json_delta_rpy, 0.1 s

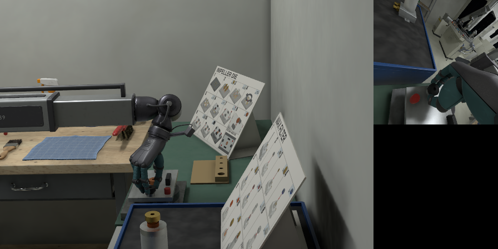R 518 -414 990, 1 0 -100, -97 -26 0, 26, tips 15 28 122, 24 68 123, 6 68 123, -8 29 64, -18 31 56. Base. Camera -135 -1651 1573, 51 81 -28, 84 -54 -4

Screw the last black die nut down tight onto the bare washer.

{"arm": {"rotation": {"roll": 0.1, "pitch": -0.1, "yaw": 11.3}, "grip": 0.29, "thumb": {"thumb_x": -0.2, "thumb_y": -1.5, "thumb_z": 0.2}, "middle": {"middle_x": 0.0, "middle_y": 1.2, "middle_z": 0.3}}}
